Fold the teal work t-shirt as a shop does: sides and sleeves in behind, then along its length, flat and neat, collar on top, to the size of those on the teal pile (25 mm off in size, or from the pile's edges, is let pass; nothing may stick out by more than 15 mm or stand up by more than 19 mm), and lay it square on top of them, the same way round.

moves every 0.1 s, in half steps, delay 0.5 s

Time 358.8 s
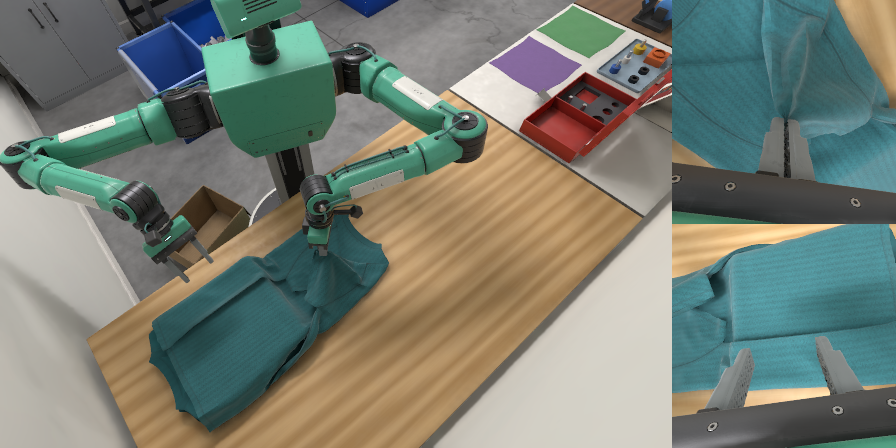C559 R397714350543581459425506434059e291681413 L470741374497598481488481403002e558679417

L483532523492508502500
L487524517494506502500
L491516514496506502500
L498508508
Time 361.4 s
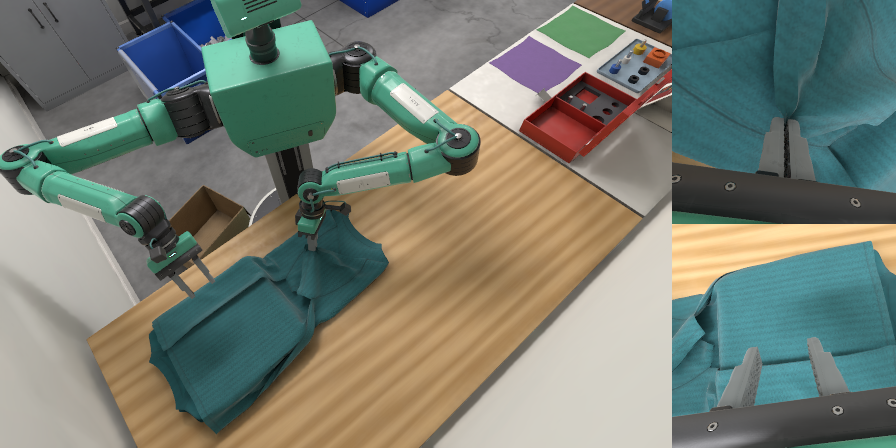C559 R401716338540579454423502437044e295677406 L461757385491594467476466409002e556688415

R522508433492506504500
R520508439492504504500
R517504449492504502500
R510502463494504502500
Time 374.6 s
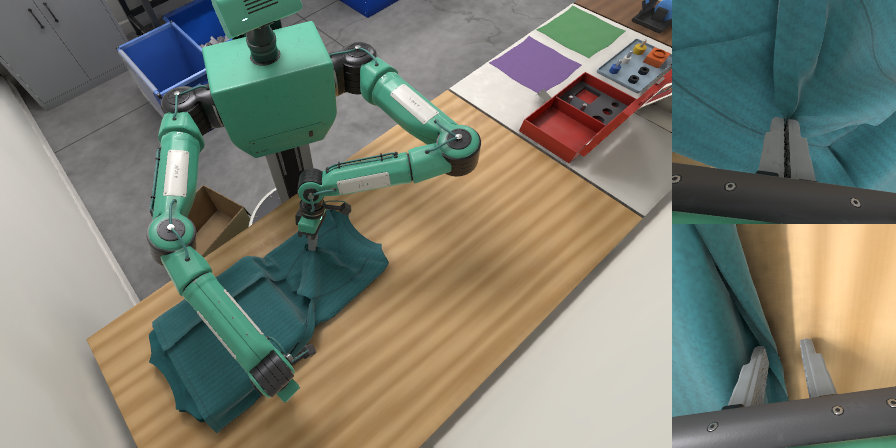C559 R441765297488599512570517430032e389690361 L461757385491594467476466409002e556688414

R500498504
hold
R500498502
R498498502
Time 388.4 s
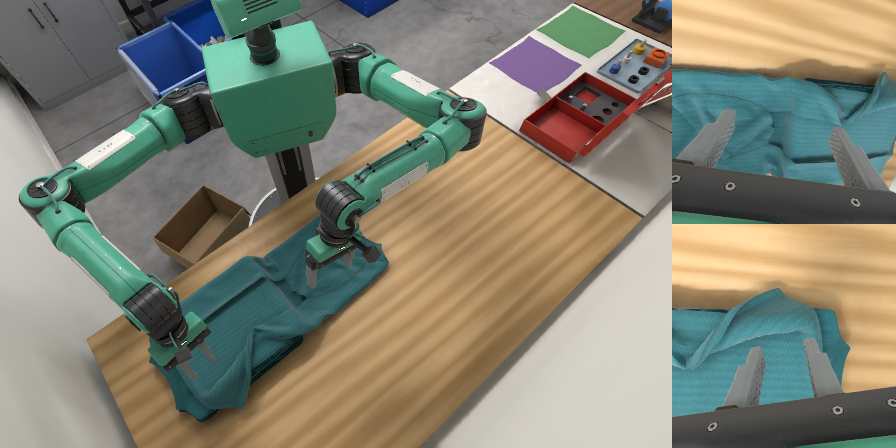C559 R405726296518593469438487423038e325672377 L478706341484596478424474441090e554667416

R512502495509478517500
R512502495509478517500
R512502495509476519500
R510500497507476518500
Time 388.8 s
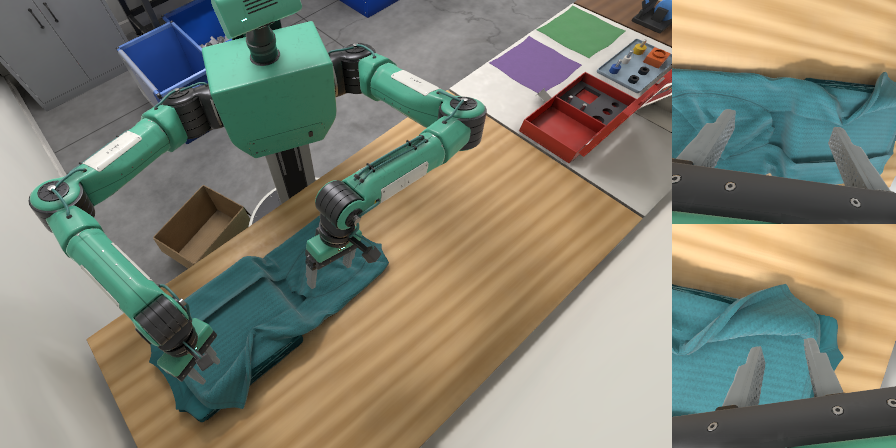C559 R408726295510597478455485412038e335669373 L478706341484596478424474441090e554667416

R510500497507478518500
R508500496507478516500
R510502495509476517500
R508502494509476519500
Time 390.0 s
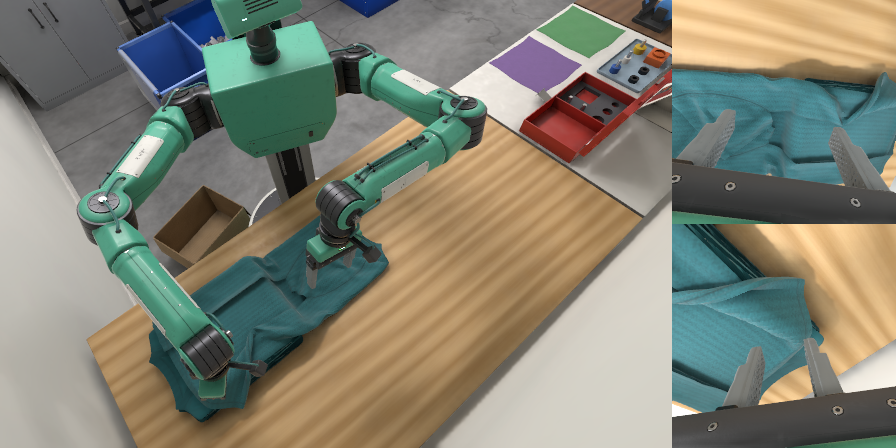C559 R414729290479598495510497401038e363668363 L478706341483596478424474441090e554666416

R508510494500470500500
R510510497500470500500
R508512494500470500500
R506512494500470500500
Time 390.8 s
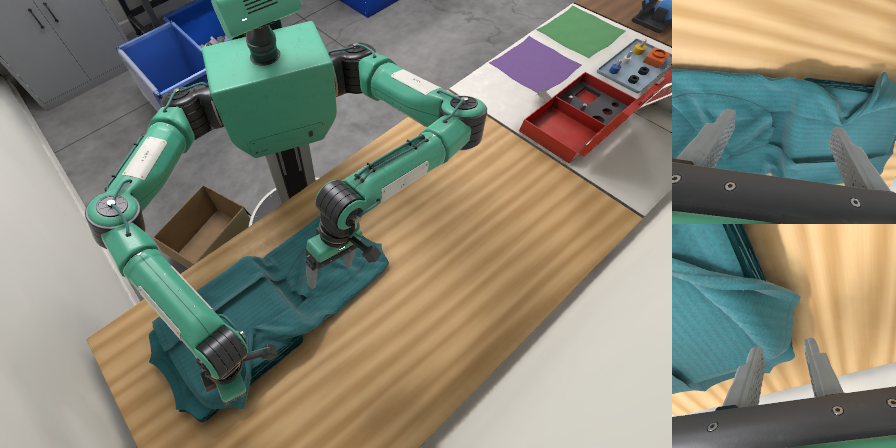C559 R418733287478597487551500414038e367670363 L478706341483596478424474441090e554666416

R506518496500470500500
R506518498500470500500
R506518498500470500500
R506514498498472500500
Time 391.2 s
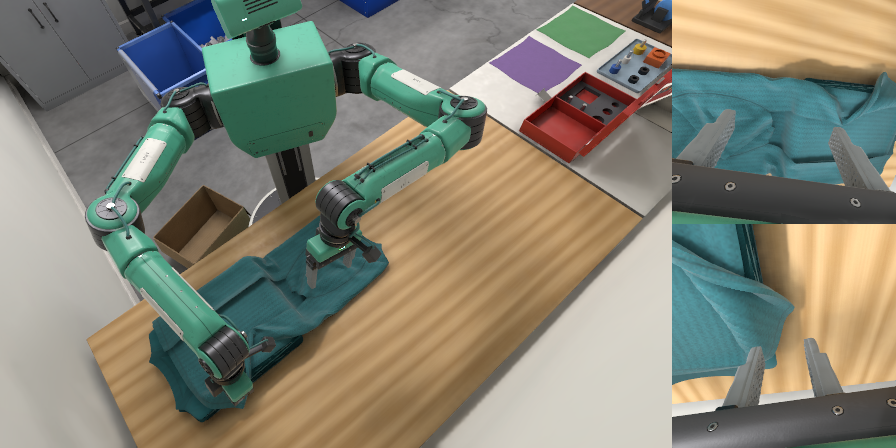C559 R419737285481597482569500428038e366672362 L478706341483596478424474441090e554666416

R504512500498476500500
R504510500500482500500
R504506500500488500500
R502502502
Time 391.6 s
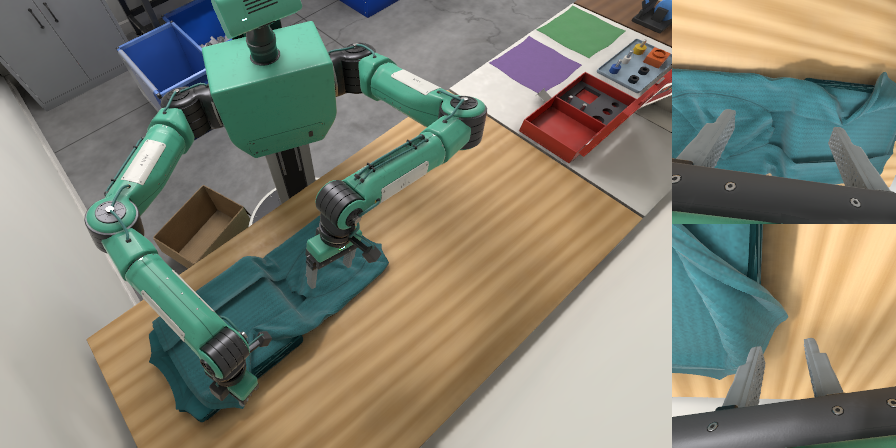C559 R421741284486597479584500446038e364674362 L478706341483596478424474441090e554666416

hold
hold
hold
R502498502502500502500
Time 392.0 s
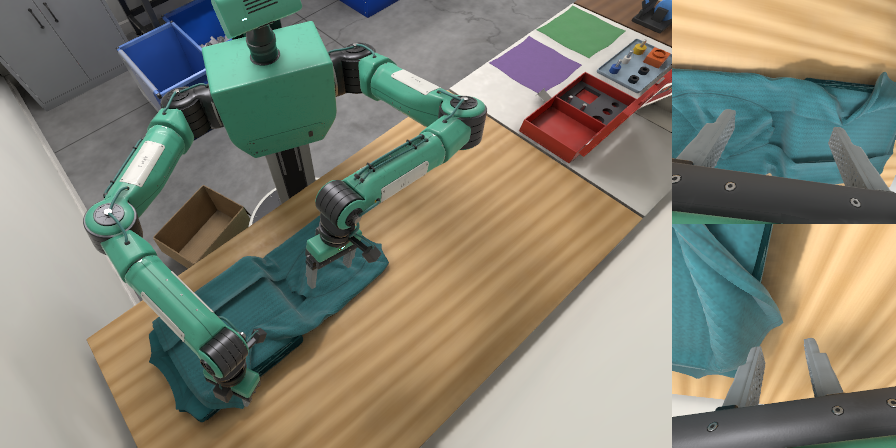C559 R422744283490597476592500460038e362676362 L478706341483596478424474441090e554666416

R502502504504500504500
R504506504504500506500
R502506502504500508500
R502506504506500508500
R504508504506500508500
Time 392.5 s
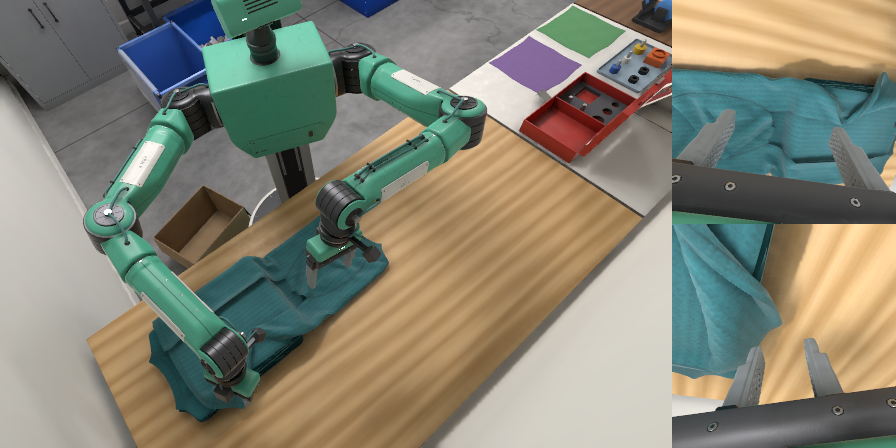C559 R422744283490597476592500461038e362677362 L478706341483596478424474441090e554666416

R502508504506500508500
R502508504505500510500
R502508506505500510500
R502508506506500508500
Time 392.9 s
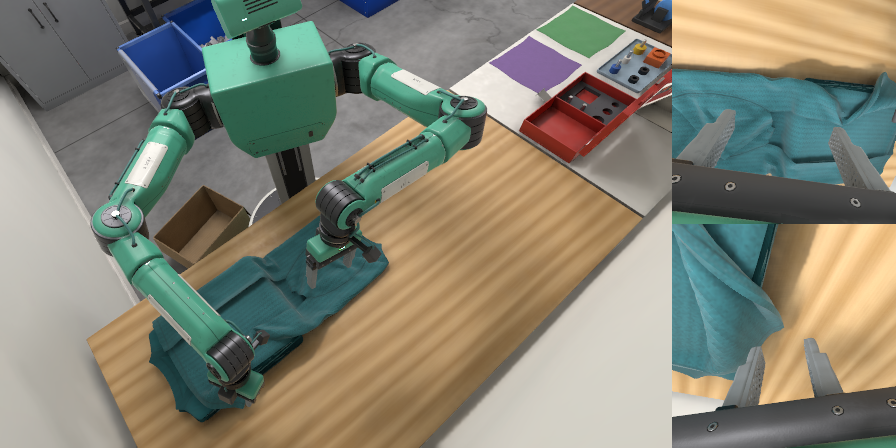C559 R422746283485597479592506461038e365677362 L478706341483596478424474441090e554666416

R500508504504502506500
R500508504502502506500
R500508502502500504500
R500508502502500504500
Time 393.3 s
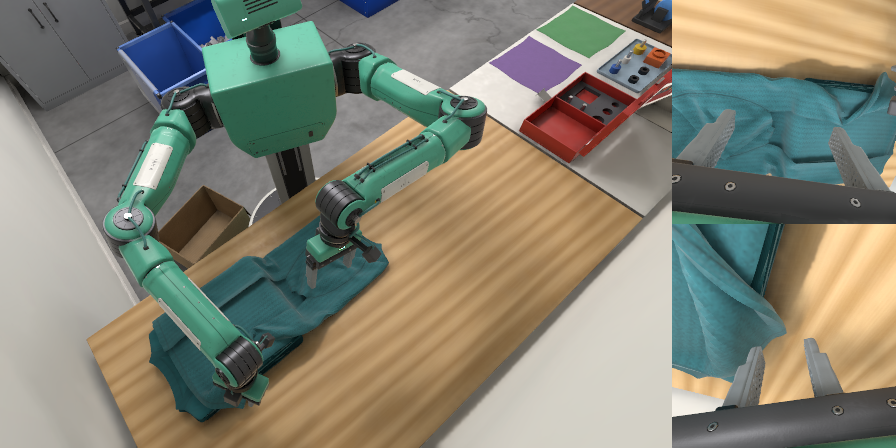C559 R423748284479596484591514462038e371679361 L478706341484596478424474441090e554666416

R498510504
R498510504
R498510502
R500508502
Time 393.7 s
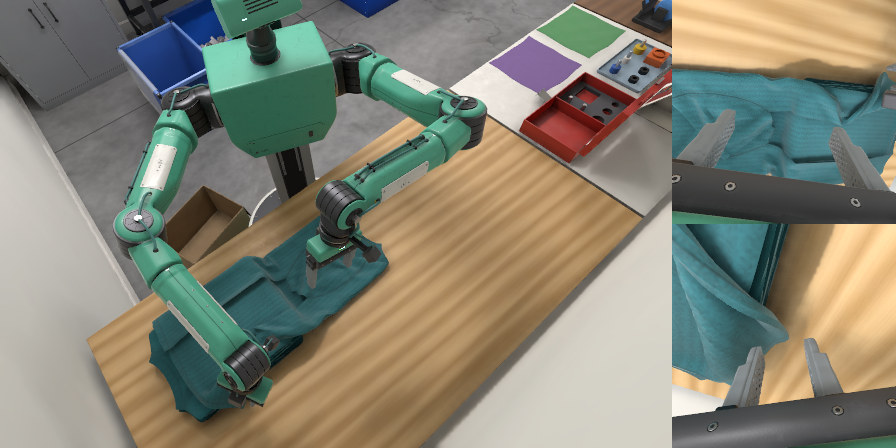C559 R423751284474596487590519462038e375680361 L478706341483596478424474441090e554666416

R500508504
R500508504
R500510502
R500496502
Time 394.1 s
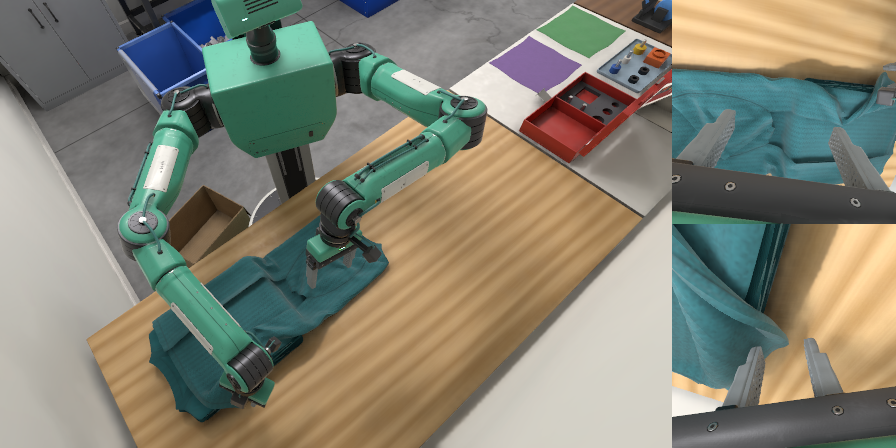C559 R423753284472595487590521462038e377682360 L478706341483596478424474441090e554666416

hold
hold
R500498504
hold
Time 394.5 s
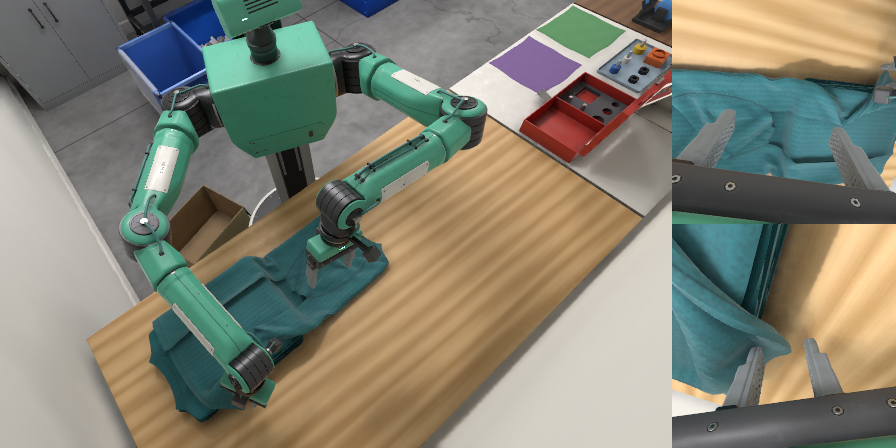C559 R423755284472595487590521462038e377683360 L478706341483596478424474441090e554666416

hold
hold
hold
hold
R504498502
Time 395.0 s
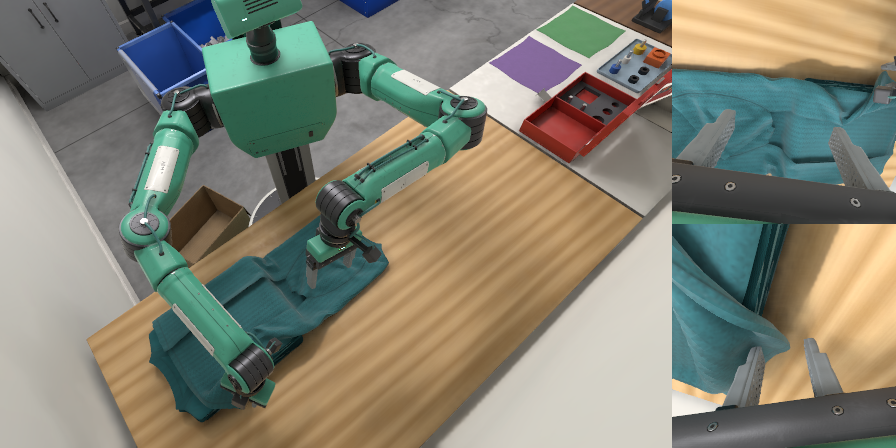C559 R423755284472595487590521462038e377683360 L478706341483596478424474441090e554666416

R508498500
R508502500
R506506500
R502508502
R500508502
R500508504
R500508504
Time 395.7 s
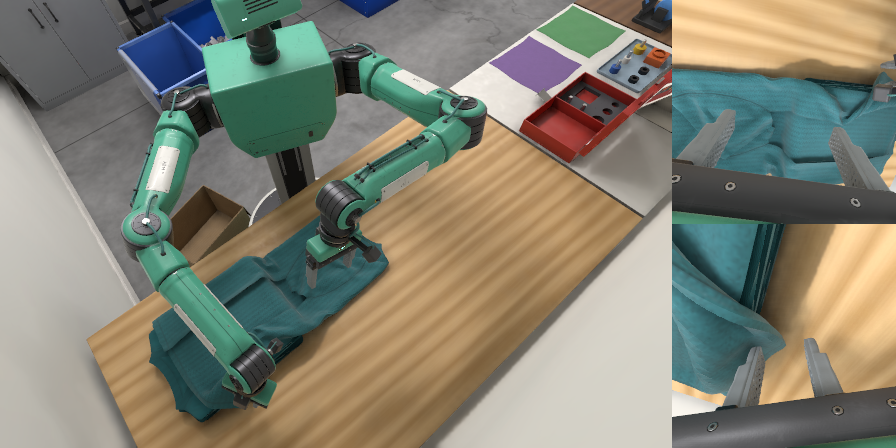C559 R424755284472595487590521462038e378683360 L478706341483596478424474441090e554666416

hold
R500500502
R500498502
hold
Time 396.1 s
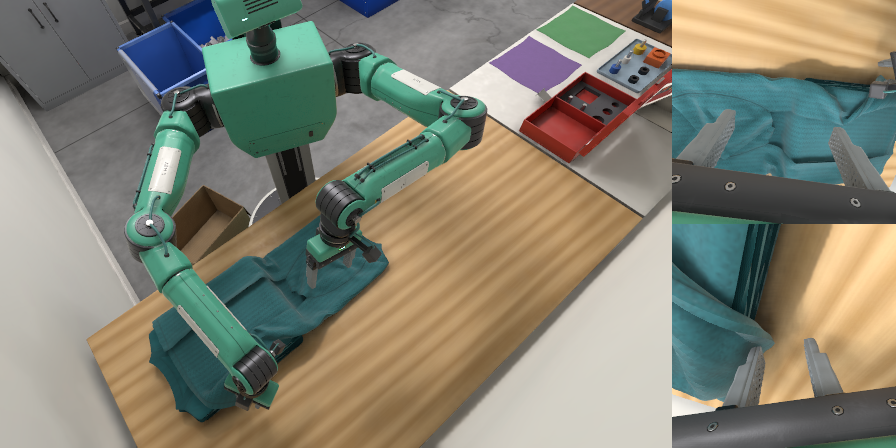C559 R424757284473595487590521462038e380684360 L478706341483596478424474441090e554666416

hold
hold
R500490502500498498500
R500482502500498496500
R498474504498498494500
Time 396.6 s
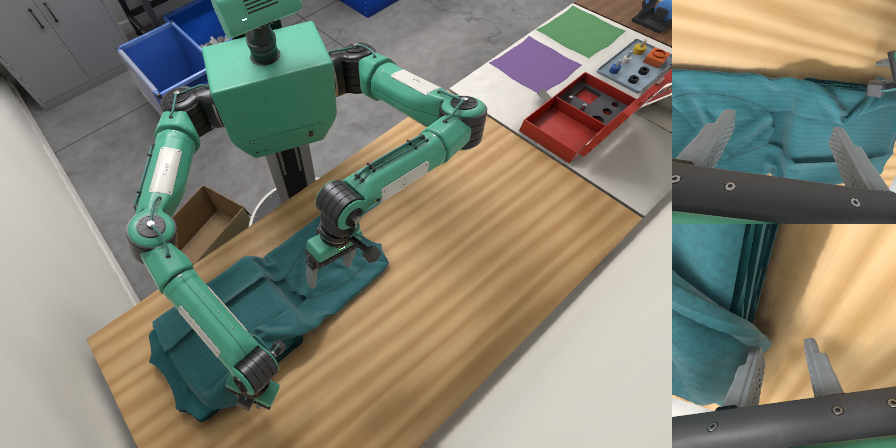C559 R424758284472595487590521462038e380685360 L478706341483596478424474441090e554666416

R498470504498498494500
R498464506498496492500
R498460508499496490500
R497464514499494486500
R497468518501492484500
R495472522503492484500
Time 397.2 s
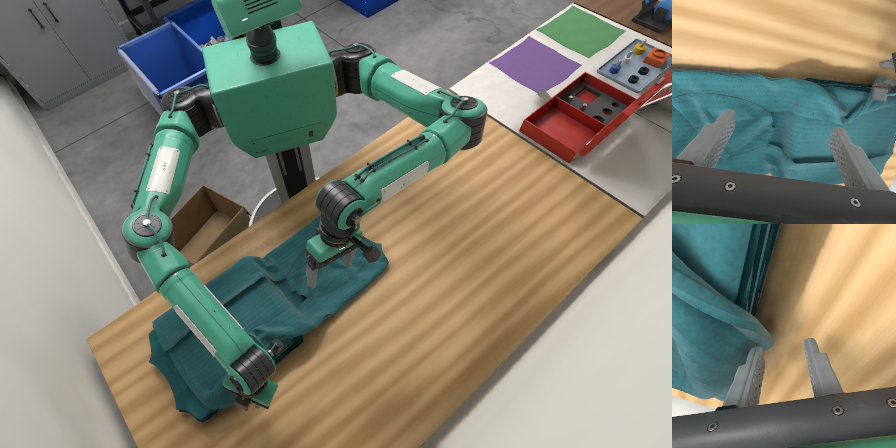C559 R424756284475596487591518463038e377683360 L478706341483596478424474441090e554666416

R492478526503494484500
R495486524503496488500
R497490520502496492500
R499494512
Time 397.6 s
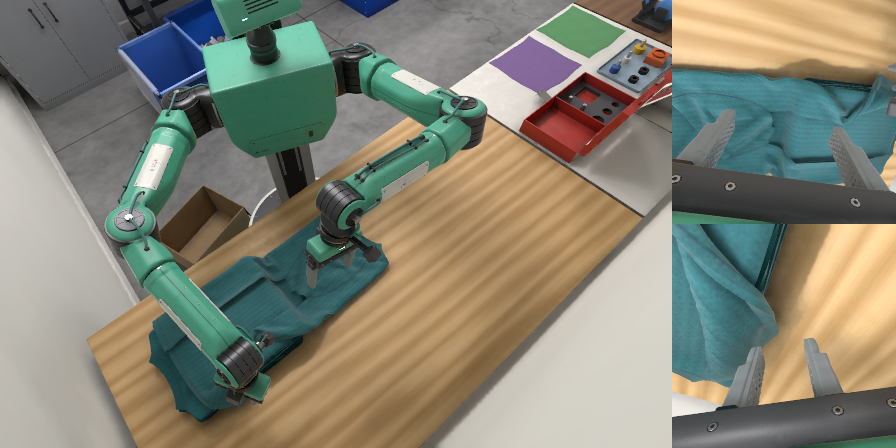C559 R424748285483597485593511466038e370679361 L478706341483596478424474441090e554666416

hold
hold
hold
hold
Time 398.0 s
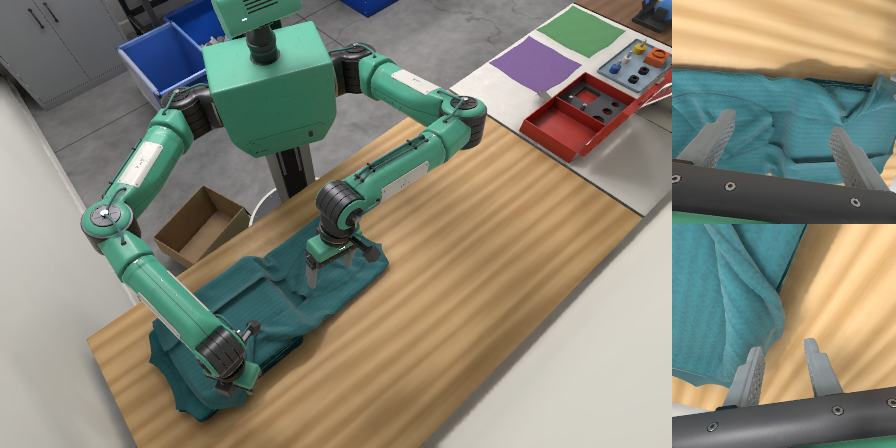C559 R422744289494599486595501470038e359677363 L478706341483596478424474441090e554666416

R502502504
R502506506
R502508506
R502508506
R502508506
R502508506
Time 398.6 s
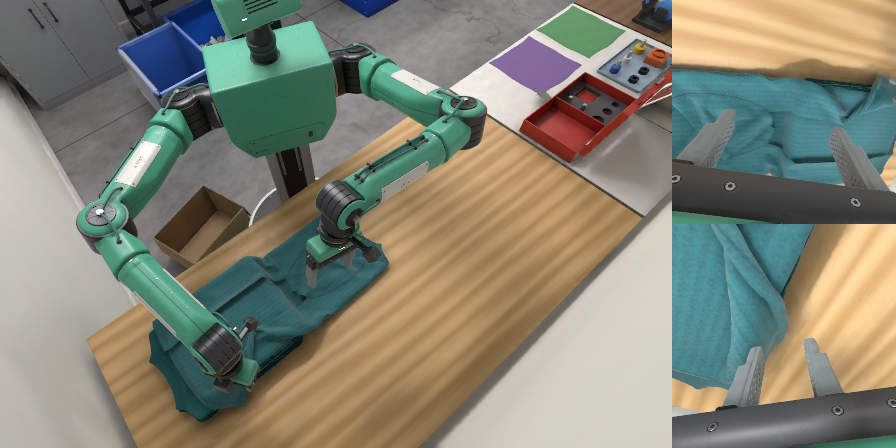C559 R422743291496599487596500471038e358677363 L478706341483596478424474441090e554666416

R500510506500502500500
R500510504
R502510504
R502508504
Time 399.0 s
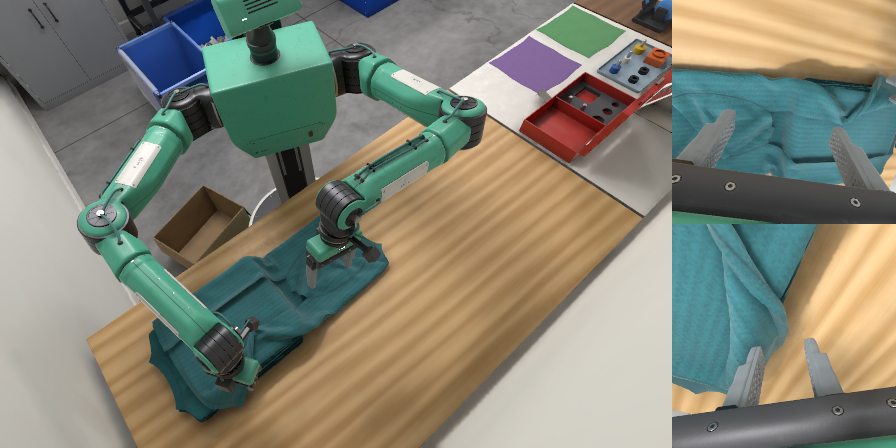C559 R423745291496599487596500471038e358678363 L478706341483596478424474441090e554666416

R500510504
R500508502
R500508502
R500508502
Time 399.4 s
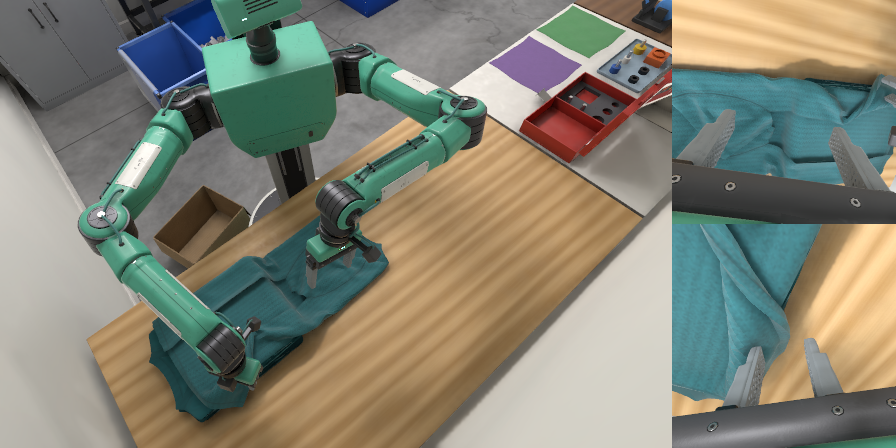C559 R423748292496599487596500470038e358679363 L478706341483596478424474441090e554666416

R500510502
R500510502
R500498502
hold
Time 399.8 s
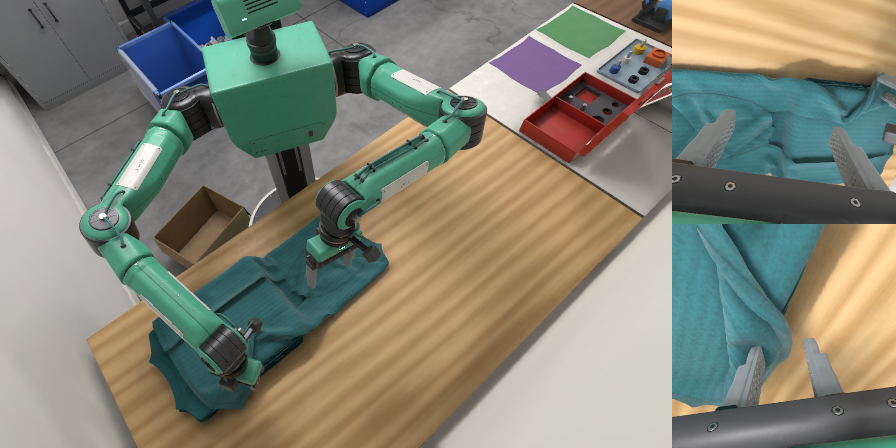C559 R423750292496599487596500470038e358680363 L478706341483596478424474441090e554666416

hold
hold
hold
hold
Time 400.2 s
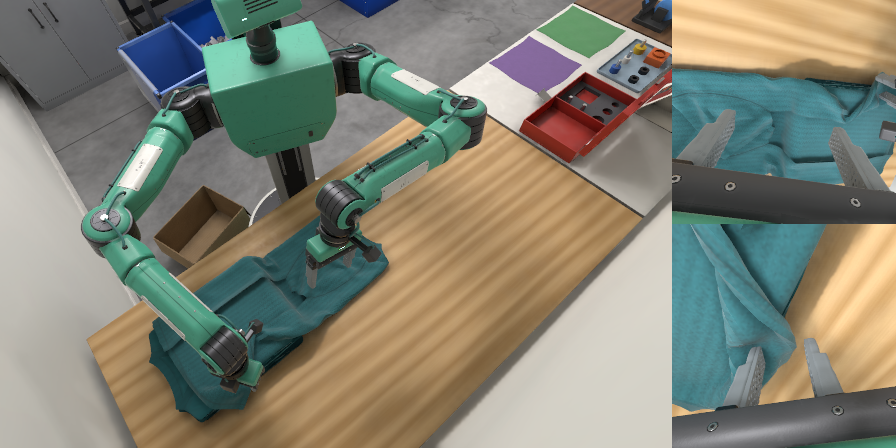C559 R423752292496599487596500470038e358681363 L478705341483596478424474441090e554666416

hold
R502494504502500502500
R502490502504500504500
R502486502504500508500
R500484502505500512500
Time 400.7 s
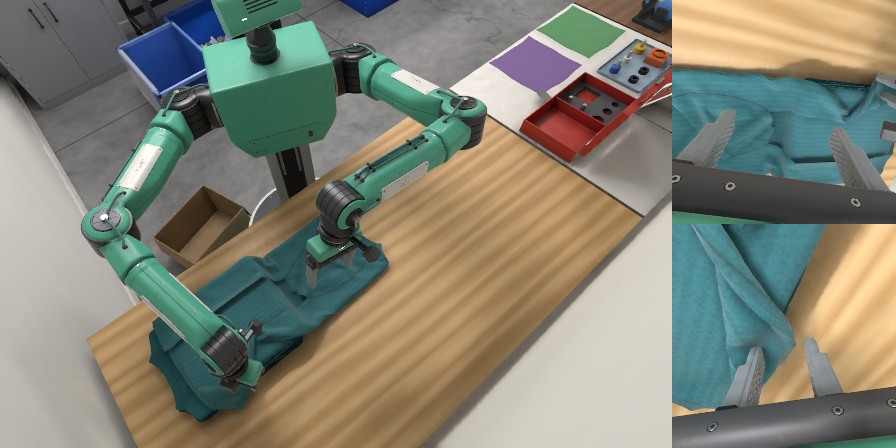C559 R423751292496599487596500470038e358681363 L478706341483596478424474441090e554666416

R502488506507500516500
R503492510507500518500
R507496514507500518500
R509498515505500514500
R507498514503500510500
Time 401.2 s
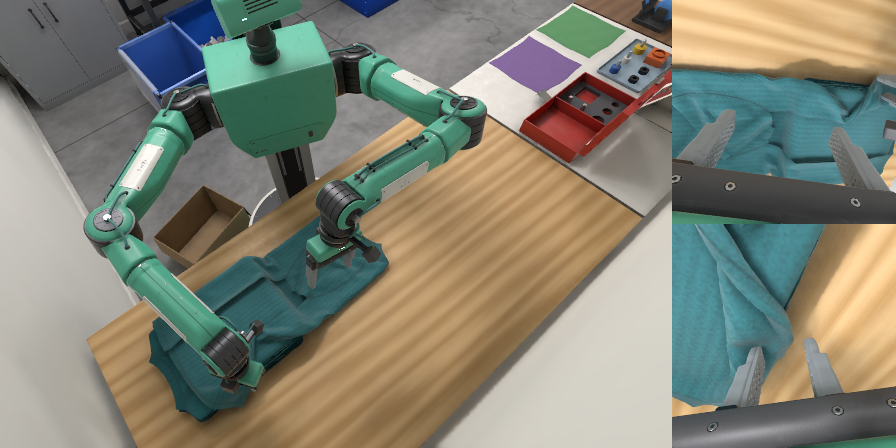C559 R423750292493599489595504471038e360681362 L478706341484596478424474441090e554666416

R505498512504500508500
hold
hold
hold
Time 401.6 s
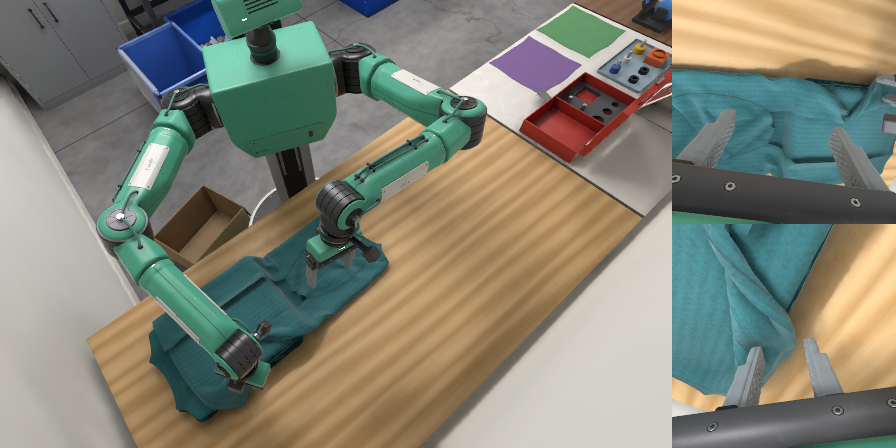C559 R424749293480598495594518471038e368679361 L478706341484596478424474441090e554666416

hold
R500500502
R500502502
R500504502
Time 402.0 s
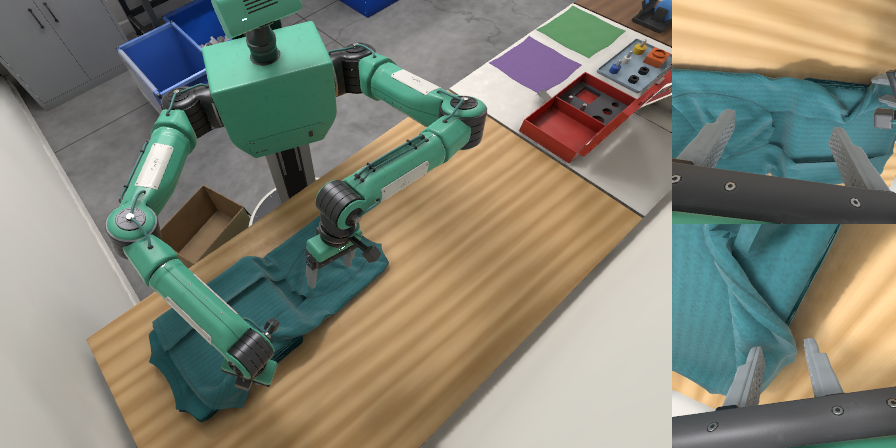C559 R425749295474597497593524472038e372679361 L478706341483596478424474441090e554666416

R500504502
R500506504
R498508504
R498510502
R500510502
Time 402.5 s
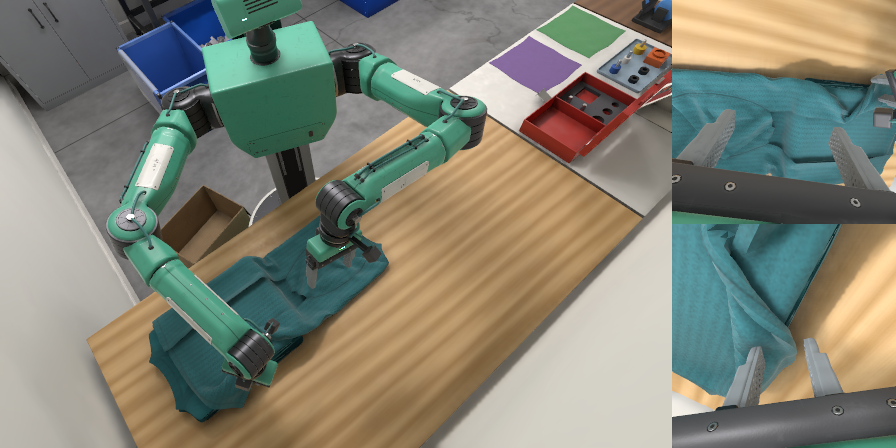C559 R425750295474597497593524472038e372680361 L478706341483596478424474441090e554666416

R500508502
R500508502
R500498502
hold
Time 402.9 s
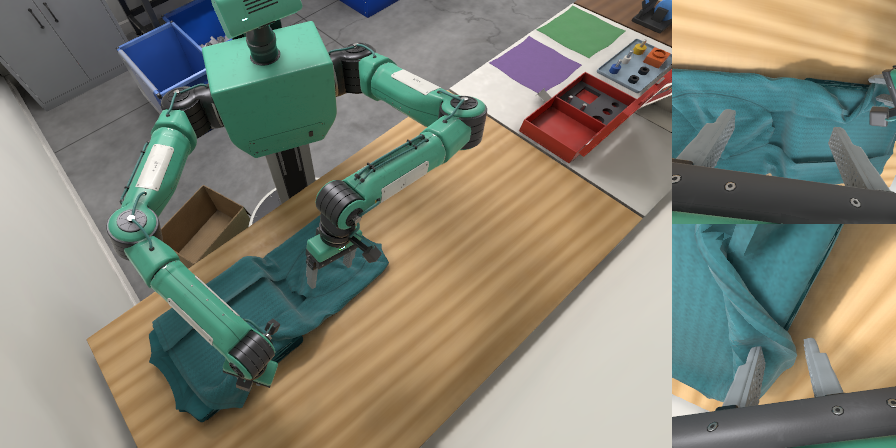C559 R425752295474597497593524472038e372680361 L478706341483596478424474441090e554666416

hold
hold
hold
hold
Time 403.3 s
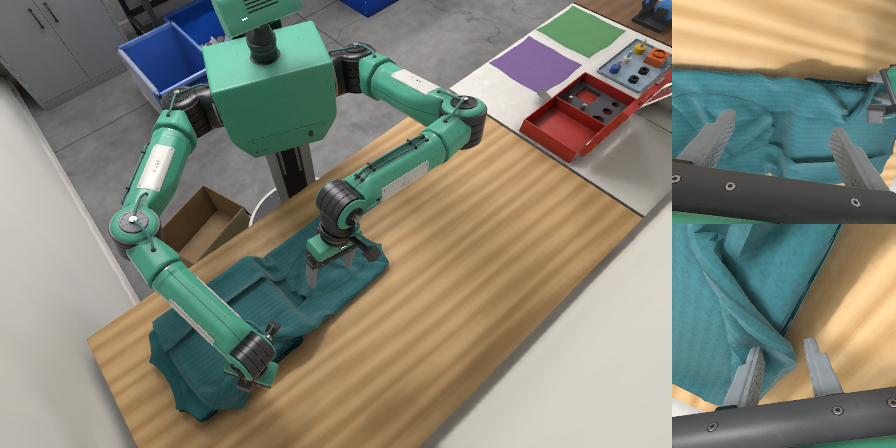C559 R425753295474597497593524472039e373681361 L478705341483596478424474441090e554666416

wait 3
R498498504498500500495
R494498504
R494496504500500500492
R494496504500500500492
R494498504500500500492
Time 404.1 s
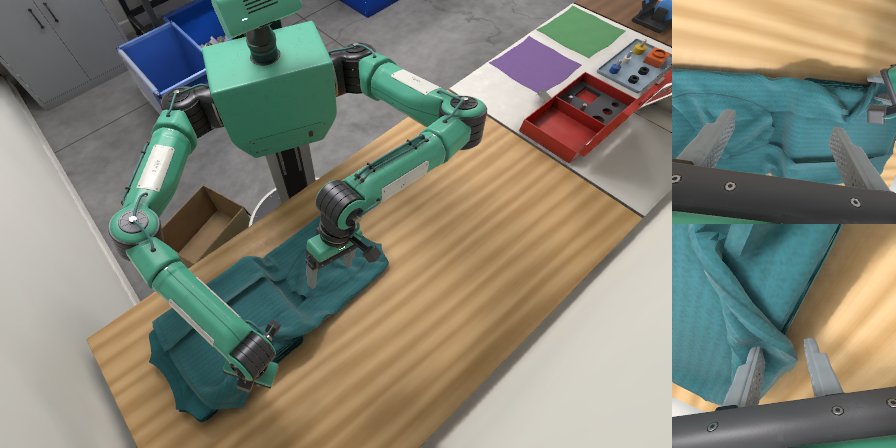C559 R425753295474597497593524472038e373681361 L478706341483596478424474441090e554666416

R494498504500500500492
R496498504
R496498504500500500493
R494498504
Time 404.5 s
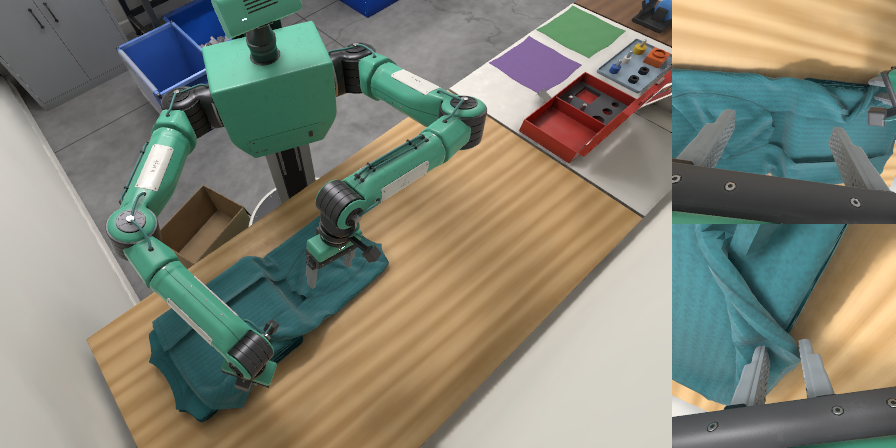C559 R424752295474597497593524472025e372681361 L478706341483596478424474441090e554666416

R492498506500500500496
R490496505
R490498505500500500497
hold
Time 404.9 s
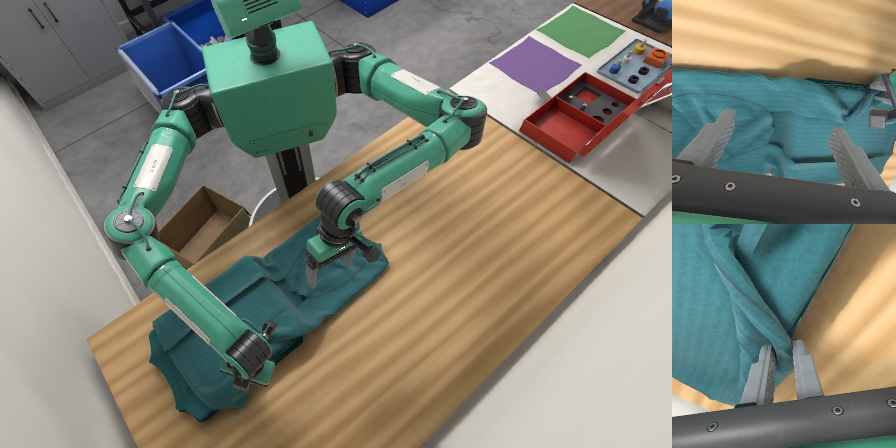C559 R423752296474597497593524472011e370681361 L478706341483596478424474441090e554666416

R498498504
R498498504
hold
hold
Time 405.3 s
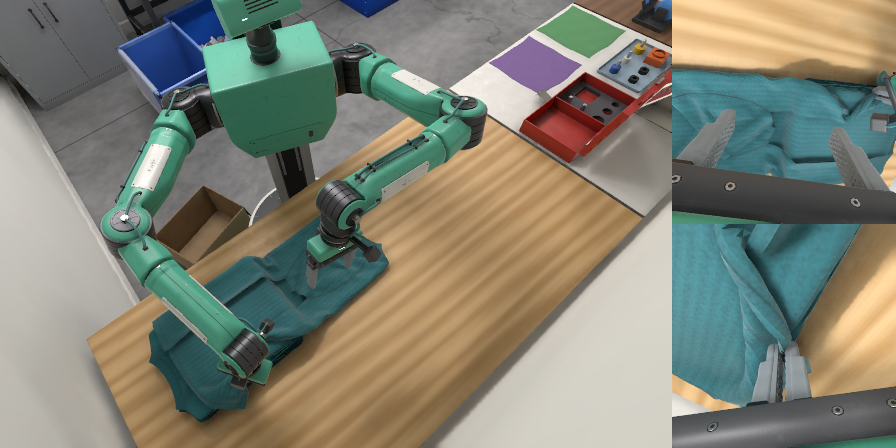C559 R421752296474597497593524472003e369680361 L478706341483596478424474441090e554666416

hold
hold
hold
hold
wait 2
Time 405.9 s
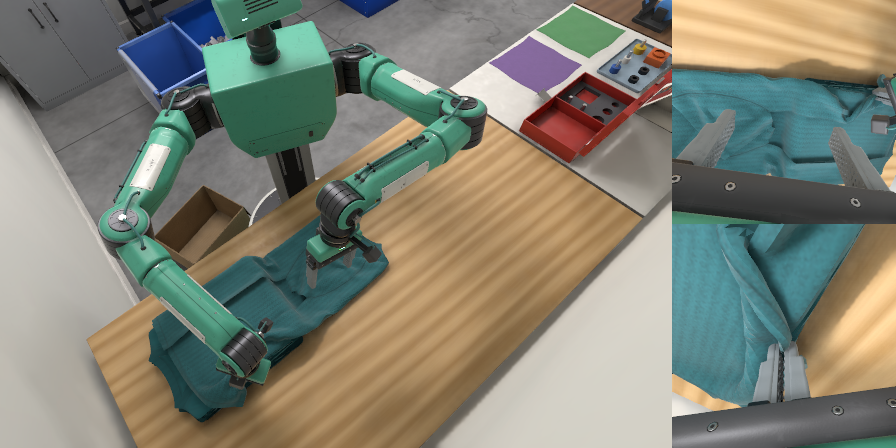C559 R421752296474597497593524472003e368680361 L478706341483596478424474441090e554666416

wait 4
R500494502498502498500
R498488500496506498500
R496480500494508496500
R496474500492510492500
R494470498491514489500
R494466498488520491500
R490466497488522491500
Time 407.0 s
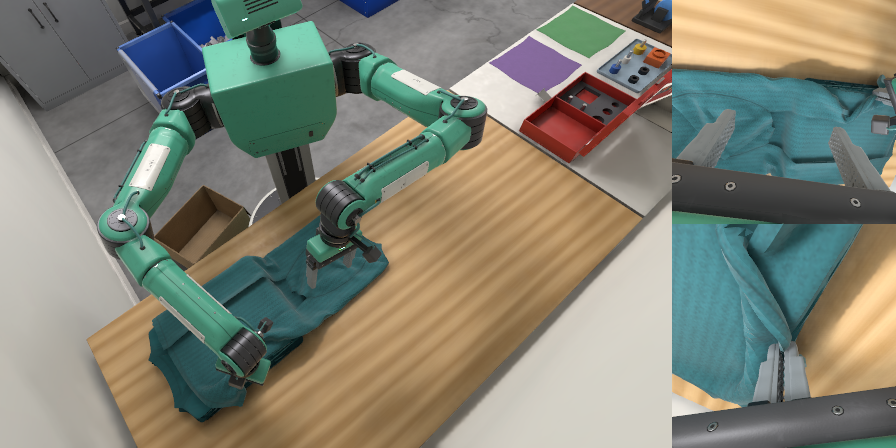C559 R420751296475597496593523471003e367680361 L478706341483596478424474441090e554666416

R488466499488522491500
R486470501490520493500
R488474501490518493500
R492480502492514496500
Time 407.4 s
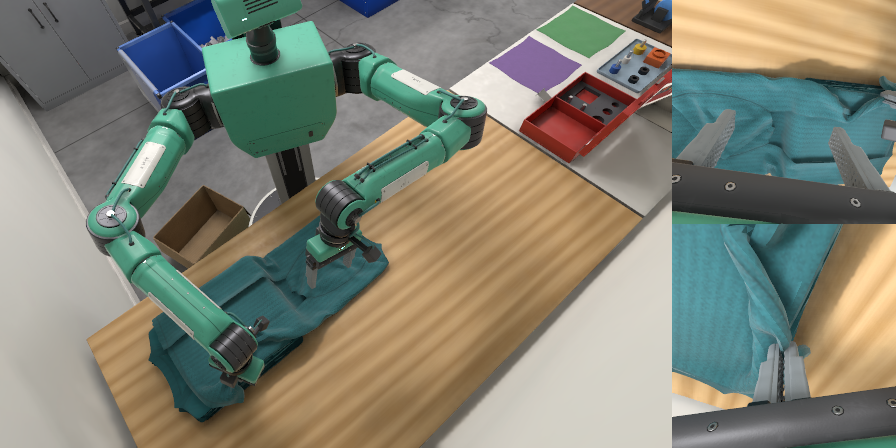C559 R419746295480598493591516461003e363678362 L478706341483596478424474441090e554666416

R494486502496510498500
R498492502498506498500
hold
hold
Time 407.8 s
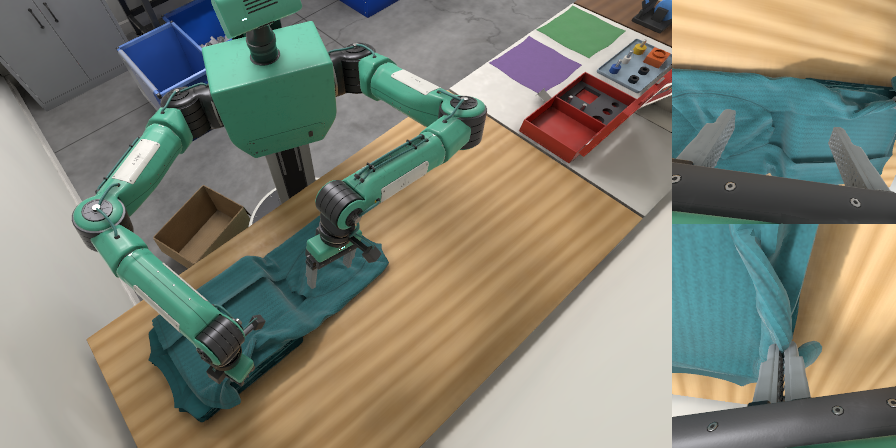C559 R417739295484598488584507446003e357674364 L478706341483596478424474441090e554666416

hold
hold
hold
hold
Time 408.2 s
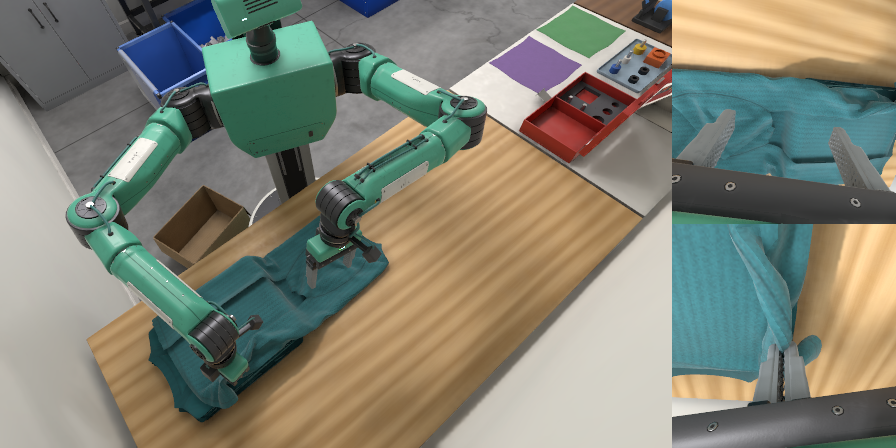C559 R416737294485598486581504441003e354673364 L478706341483596478424474441090e554666416

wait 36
R496496504498504500500
R492494504496508498500
R488492505494514496500
R486494507494518494500
R481494509492522492500
R477496511491526489500
R477498513491524489500
R477502515491522489500
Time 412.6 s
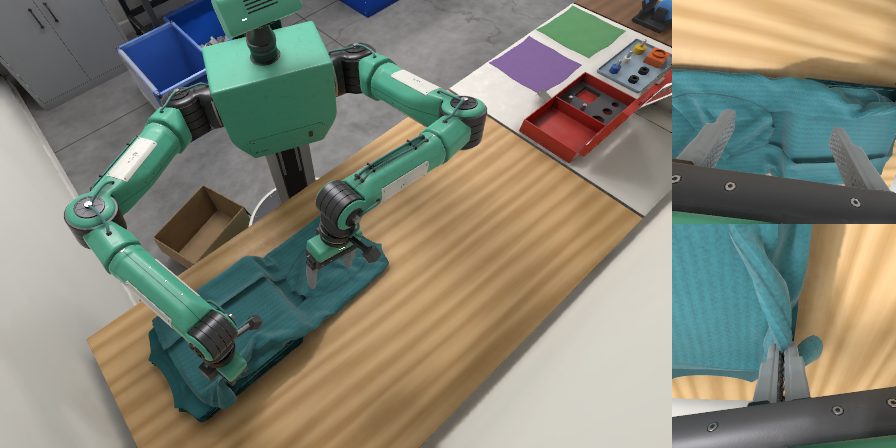C559 R415737295485598485579502439003e353673365 L478706341483596478424474441090e554666416

R479506515489520487500
R479512517489518487500
R479518517489516489500
R481520515491512489500
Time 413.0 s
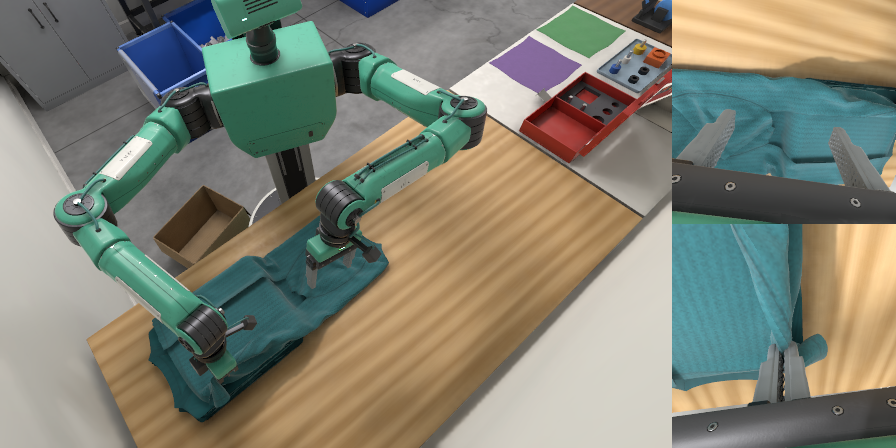C559 R411736296488598481568494427003e346673367 L478706341483596478424474441090e554666416

R487514513492510492500
R491508510494508494500e490500505
R498504506e498496502
Re502504498
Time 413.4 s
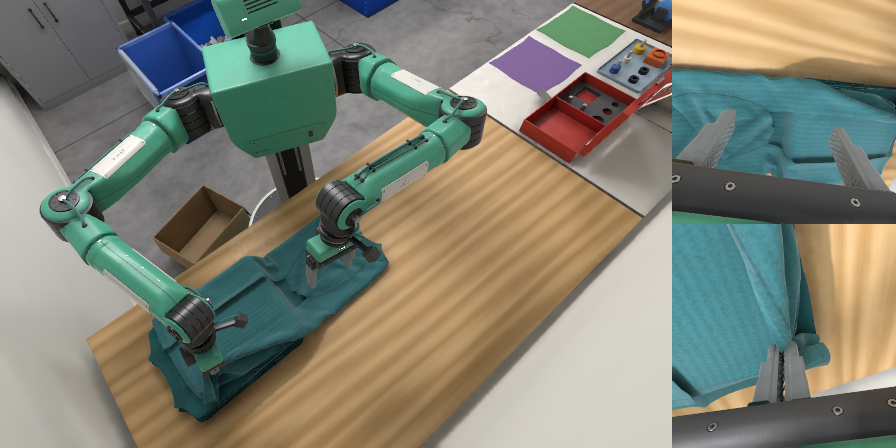C559 R406738299493597475555483418003e337674371 L478706341483596478424474441090e554666416

hold
hold
hold
hold
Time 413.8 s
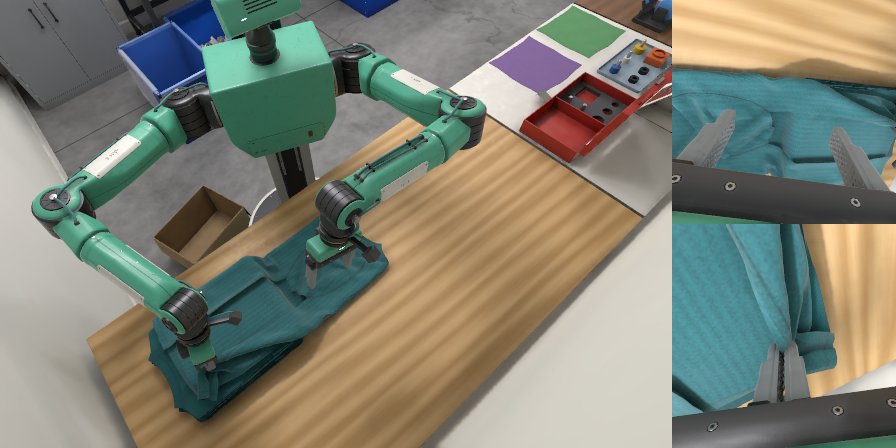C559 R402742301497595470547475416003e330676374 L478706341484596478424474441090e554666416

hold
hold
hold
R502496502
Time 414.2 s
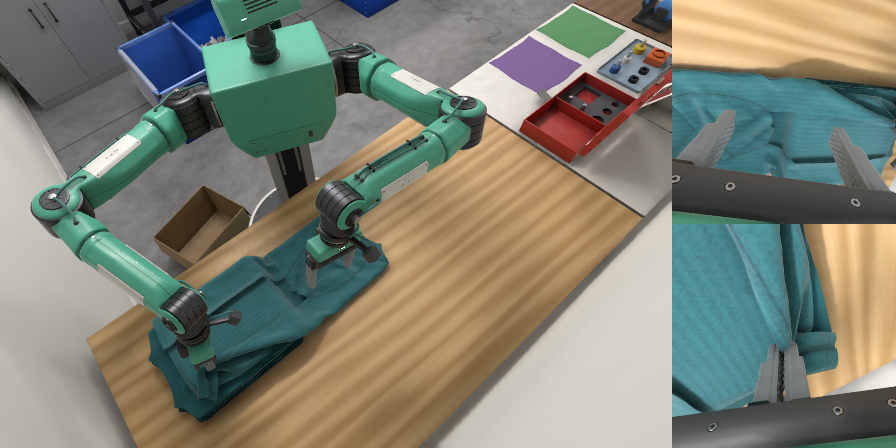C559 R402742301497595469547474416003e330676374 L478706341484596478424474441090e554666416

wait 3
R502498504
R500502504498500500500
R500504504
R500506506498498498500
R500508506496498498500
R498508506496498498500
R498508506
R498508506498498498500
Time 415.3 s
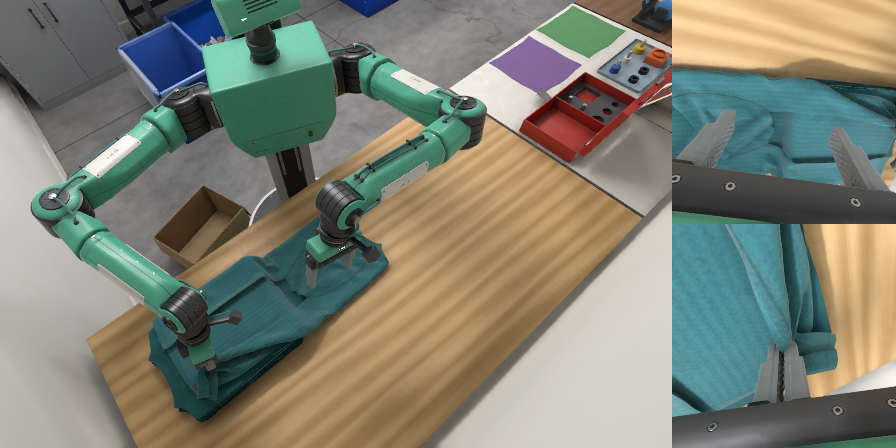C559 R402742301497595469547474416003e330676374 L478706341484596478424474441090e554666416

R500508504496498498500
R500508504
R500508506496498500500
R498508506496498498500
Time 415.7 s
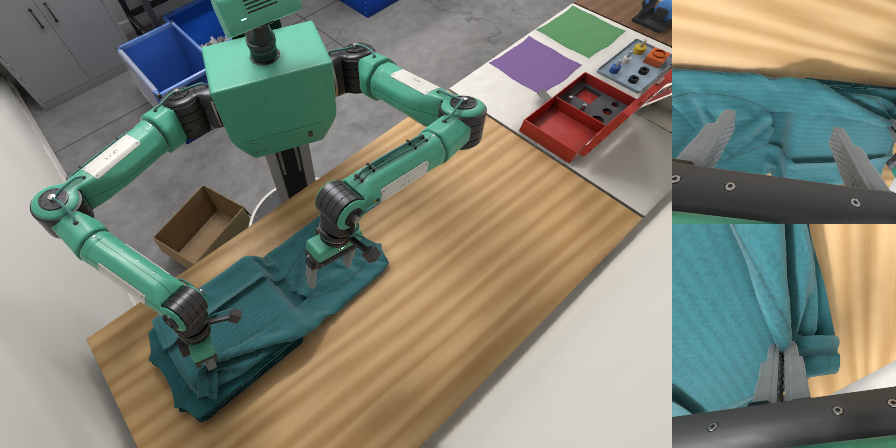C559 R402744302499594467548472417003e328677375 L478706341484596478424474441090e554666416

R498508506496498498500
R498508504
R500506504498498500500
R500506504498498498500
